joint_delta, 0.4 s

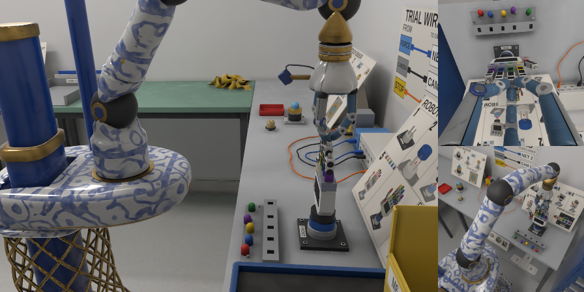R joints 26 29 11 77 -3 76 -68, 548 -156 1039, 0 3 -100, 61 79 3, 7, tips 0 -10 146, 13 6 147, -8 5 146. Torso joints 500. Base. Camera 378 -903 1311, -7 93 -37, 100 6 -4

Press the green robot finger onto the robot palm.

R501499500498500502499493t500497499i499500498m497501499 B500500500
